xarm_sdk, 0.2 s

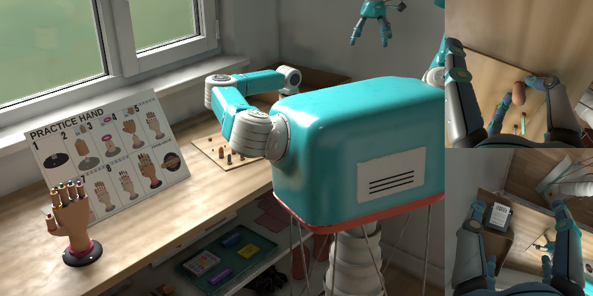R 438 -324 328, 0 0 -100, 0 100 0, 126, tips 0 -73 123, 72 0 123, 0 72 123, -72 0 123. L 471 -30 24, 0 0 -100, -24 -97 0, 31, tips 0 22 123, 96 0 108, 0 -22 124, -93 0 111. Base. Camera -935 692 797, 84 -28 -46, -35 -93 -7
right.set_servo_cartesian([437.9, -323.7, 327.8, 180.0, -0.1, 180.0])
right.set_gripper_position(850)
right.move_thumb(0.0, -72.6, 123.2)
right.move_index(72.4, 0.0, 123.3)
right.move_middle(0.0, 72.4, 123.3)
right.move_ring(-72.4, 0.0, 123.3)
left.set_servo_cartesian([471.4, -29.7, 23.6, -179.9, 0.0, -14.0])
left.set_gripper_position(212)
left.move_thumb(0.0, 22.3, 123.0)
left.move_index(96.2, 0.0, 108.4)
left.move_middle(0.0, -22.5, 123.5)
left.move_ring(-93.2, 0.0, 111.3)
base.move(0.0, 0.0, 0.0)

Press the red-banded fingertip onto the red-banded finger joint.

right.set_servo_cartesian([437.7, -323.7, 327.8, 180.0, 0.0, 180.0])
left.set_servo_cartesian([472.0, -30.0, 23.4, -179.9, -0.1, -14.0])
left.set_gripper_position(215)
left.move_thumb(0.0, 22.6, 122.7)
left.move_index(96.3, 0.0, 108.3)
left.move_middle(0.0, -22.4, 123.6)
left.move_ring(-96.1, 0.0, 108.4)
